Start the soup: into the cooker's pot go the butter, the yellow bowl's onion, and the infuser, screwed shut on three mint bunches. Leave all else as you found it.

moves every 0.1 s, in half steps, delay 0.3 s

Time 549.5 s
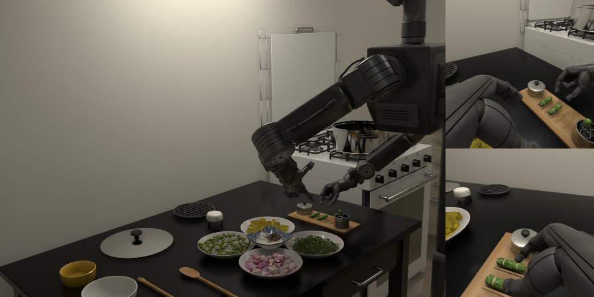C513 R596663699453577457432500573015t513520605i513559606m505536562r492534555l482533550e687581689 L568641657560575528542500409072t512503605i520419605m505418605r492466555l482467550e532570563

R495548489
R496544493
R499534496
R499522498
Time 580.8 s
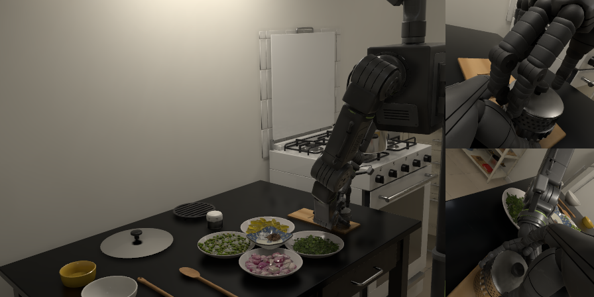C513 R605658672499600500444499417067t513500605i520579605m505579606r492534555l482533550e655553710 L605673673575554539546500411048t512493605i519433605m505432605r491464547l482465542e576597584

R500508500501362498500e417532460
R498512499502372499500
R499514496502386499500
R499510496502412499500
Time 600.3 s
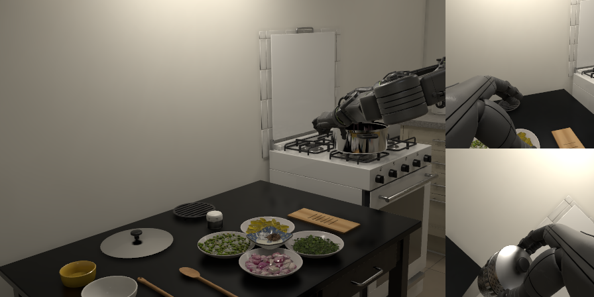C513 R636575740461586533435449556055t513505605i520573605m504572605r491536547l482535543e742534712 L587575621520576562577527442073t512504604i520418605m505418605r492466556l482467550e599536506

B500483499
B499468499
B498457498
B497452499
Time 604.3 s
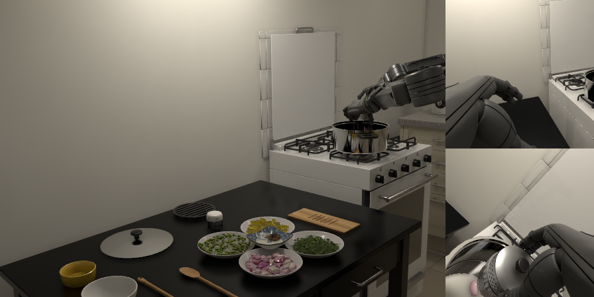C513 R660585797485598514427480566055t513504605i519572605m505572605r491536547l482535543e757531765 L620576675522576561576526441073t512504604i520418605m505418605r492466556l482467550e632536560

R504614499
R504598499
R504576499
R503554497
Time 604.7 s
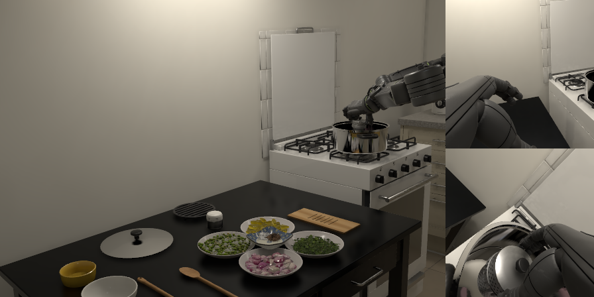C513 R654603798494600505426493567055t513504605i519572605m505572605r491536547l482535543e744537763 L620576675522576561576526441073t512504604i520418605m505418605r492466556l482467550e632535560

R504538499
R503524497
R504512499
hold
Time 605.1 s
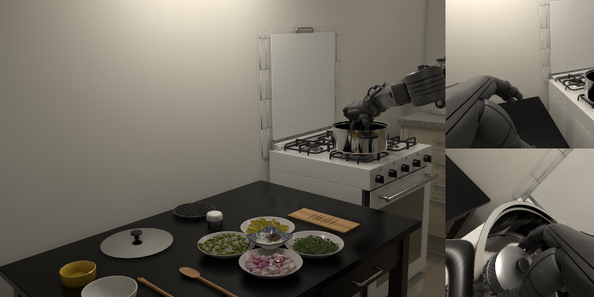C513 R655618798495600505426493567055t513504605i519572605m505572605r491536547l482535543e741545761 L620576675522576561576526441073t512504604i520418605m505418605r492466556l482467550e632535560

R504500499
hold
hold
Rt502526497i498486499m501489498
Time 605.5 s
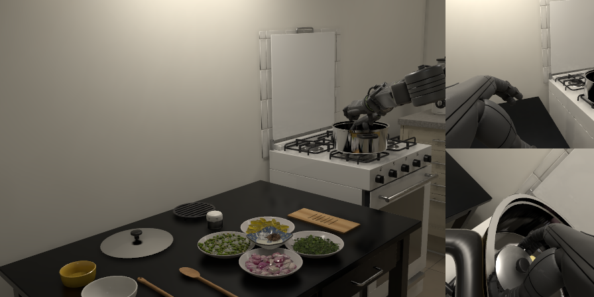C513 R655621798494600505426492567055t513505605i519572605m505572605r491536547l482535543e740547760 L621576675522576561576526441073t512504604i520418605m505418605r492466556l482467550e632535560

Rt501513500i499493500m501495500
Rt500499500i499500500m500500501
Ri500501500m500501500
Rt500499500i499502500m500501500
R502500499t500499500i500502500m500502499
Rt500497500i500503500m500503499
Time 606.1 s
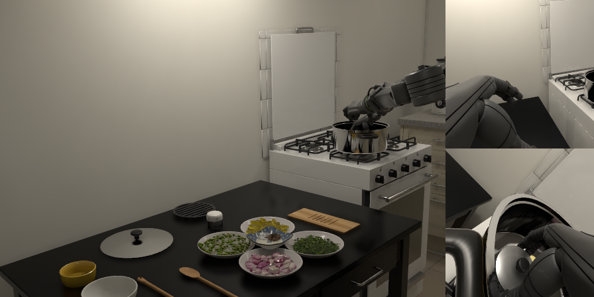C513 R655621798494600505426493567057t513504605i520573605m505573606r491536547l482535543e740547760 L620576675522576561576526441073t512504604i520418605m505418605r492466556l482467550e632535560

Rt500493500i500508500m500510499r500500501l500499501
Rt500495500i500507500m501508500r500498505l501498504
Rr500499504l500499503
Rr500498506l500499505
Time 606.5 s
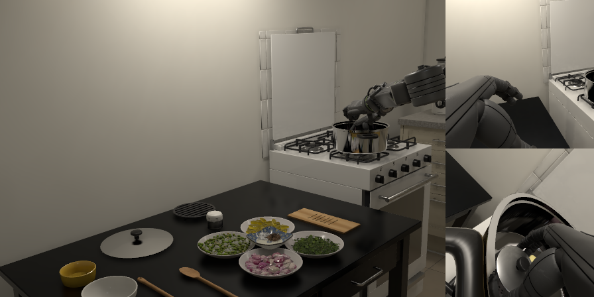C513 R655621798494600505426493567062t513501605i519576605m505575605r491536547l482535543e740547760 L620576675522576561576526441073t512504604i520418605m505418605r492466556l482467550e632535560

R502484499l500499503
R501464498r500499504l501499503e504476507
R502434499l501499502e512462513
R503408497e519448515
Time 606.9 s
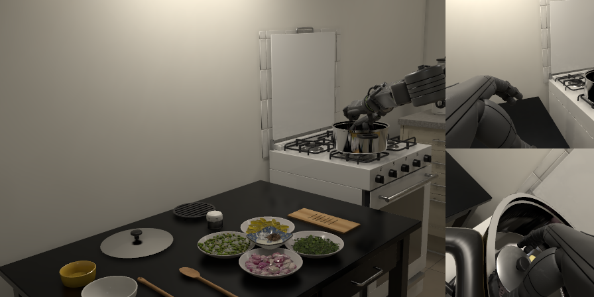C513 R655621798494600505426492567074t513496605i520583605m505583605r492535551l482534546e740547760 L620576675522576561576526441073t512504604i520418605m505418605r492466556l482467550e632535560

R513384496495504504500l500500501e537440518
R529368493490510509500e558436519
R559370489478520519500
R593382483467530530500
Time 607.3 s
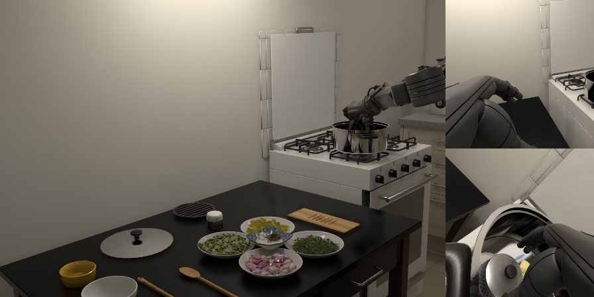C513 R655613798494600505426492567074t513496605i520583605m506583605r492534555l482532550e742542762 L620576675522576561576526441073t512504604i520418605m505418605r492466556l482467550e632536560

R619398480459538539500
R633408478455544545500
R634414475453546547500
R630420474453544547500
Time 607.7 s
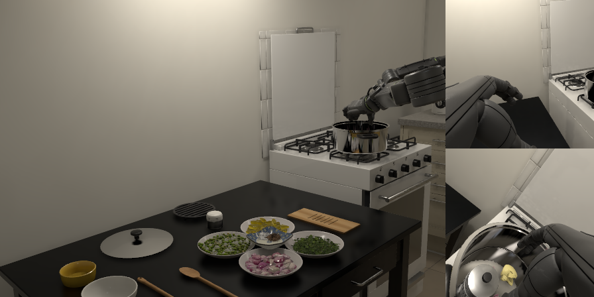C513 R662592796485599497434492575074t513496605i520583605m506583605r492534555l482533550e756532765 L620576675522576561576526440073t512504604i520418605m505418605r492466556l482467550e632536560

R612432476457538540500
R588448480467530530500
R556466486477520519500
hold
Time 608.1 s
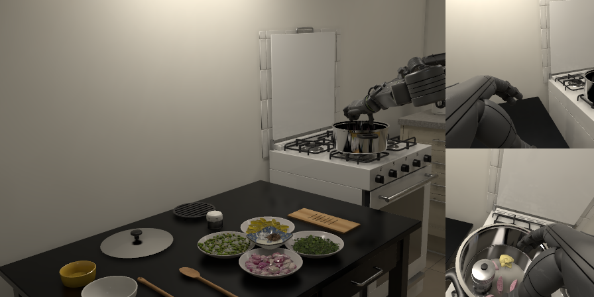C513 R682577792457588480456499590074t513496605i520583605m506583605r492534555l482533550e785530761 L621576675522576561576526440073t512504604i520418605m505418605r492466556l482467550e632536560

R512494497
hold
hold
hold
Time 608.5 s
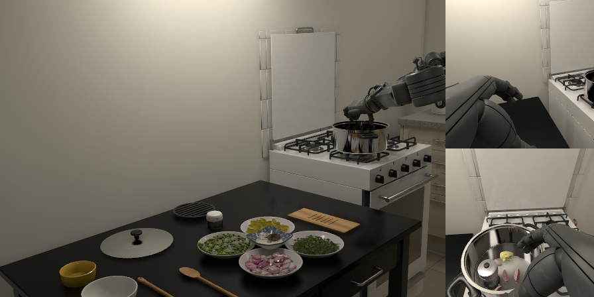C513 R693570790443578475469508595074t513496605i520583605m506583605r492534555l482533550e798530756 L621576675522576561576526440073t512504604i520418605m505418605r492466556l482467550e632536560

hold
hold
R502498499
R502498499
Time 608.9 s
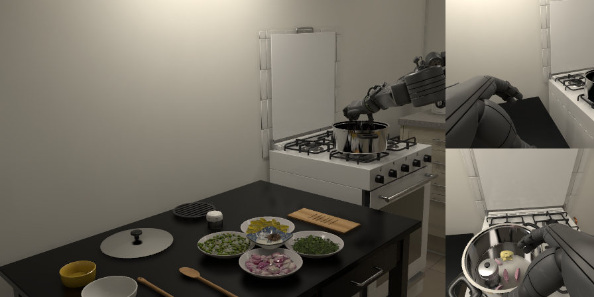C513 R693570790442577474469508595074t513496605i520583605m506583605r492534555l482533550e798530755 L621576675522576561576526441073t512504604i520418605m505418605r492466556l482467550e632536560

hold
hold
hold
hold
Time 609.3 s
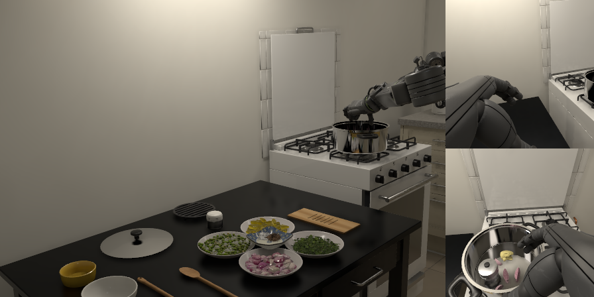C513 R694569790442577474469509595074t513496605i520583605m506583605r492534555l482533550e798530755 L621576675522576561576526440073t512504604i520418605m505418605r492466556l482467550e632536560

hold
hold
hold
hold
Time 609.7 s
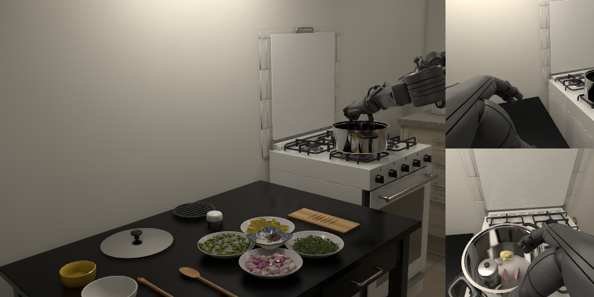C513 R694569790442577474469508595074t513496605i520583605m506583605r492534555l482533550e799530755 L621576675522576561576526441073t512504604i520418605m505418605r492466556l482467550e632536560

done
